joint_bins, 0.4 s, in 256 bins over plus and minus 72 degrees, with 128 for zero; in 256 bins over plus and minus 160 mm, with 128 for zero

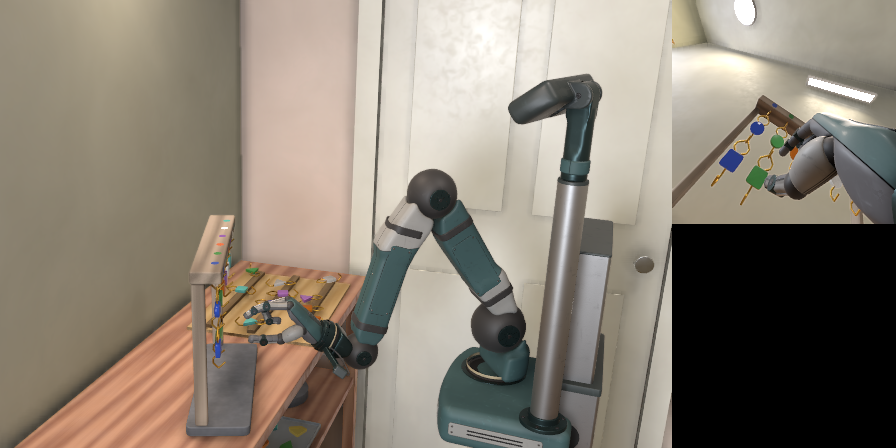R joints -33 24 140 -102 3, 493 299 175, 81 56 -16, 16 5 99, 21, tips 15 22 124, 15 71 126, 6 44 68. Torso joints 468. Base. Camera -97 1491 798, 32 -90 -30, -94 -34 3

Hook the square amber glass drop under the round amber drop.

128 128 130 126 127 55 128 128 128 128 128 128 128 128 131 128 128 128 128
